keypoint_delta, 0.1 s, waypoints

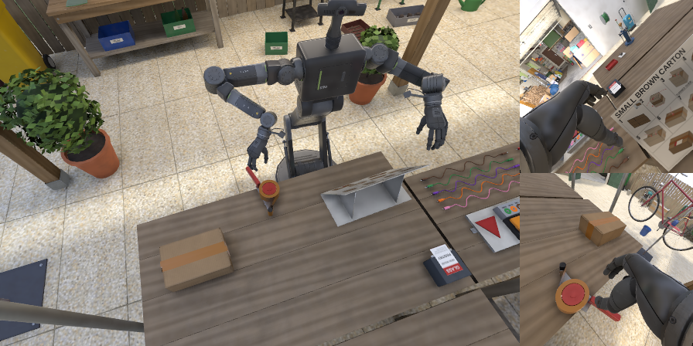R -50 1072 728, 12 97 -21, -75 -5 -66, 48, tips 15 17 125, 21 81 125, 4 81 125, -9 31 72, -24 30 76. L 645 916 728, 2 97 -24, -5 24 97, 94, tips 15 7 124, 21 -101 126, 4 -101 126, -13 -102 122, -27 -99 105. Base. Camera 1281, -4 84 54, 100 5 0

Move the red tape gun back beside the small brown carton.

R471548517512496493488503509t500500500i500500500m500500500r500500500l497501501 L500500499500502505501499496t500500500m500499500r500500500l500499500 B500500500
